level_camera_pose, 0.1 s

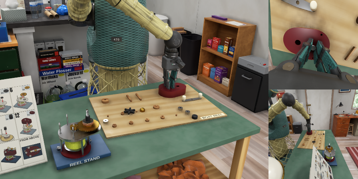R 189 569 1292, -1 100 0, -94 -1 -34, 15. Camera 631, 1 42 91, 100 -2 0
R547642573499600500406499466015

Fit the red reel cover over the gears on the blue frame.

R547641573499600500406499466000
